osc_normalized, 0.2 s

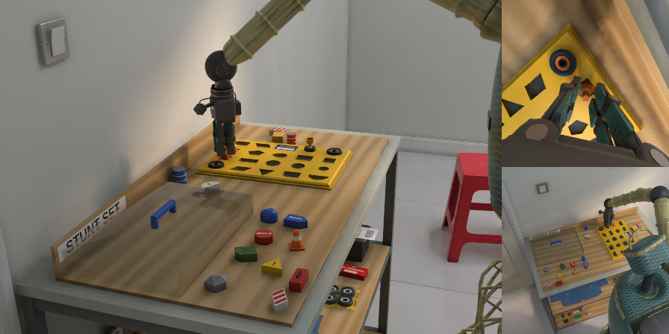R 879 -248 857, 0 1 -100, 52 -85 0, 25. Camera 295 1398 1512, 27 -88 -38, -96 -28 -3

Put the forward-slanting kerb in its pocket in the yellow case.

[-0.006, -0.026, 0.291, 0.001, 0.002, -0.014, 0.55]
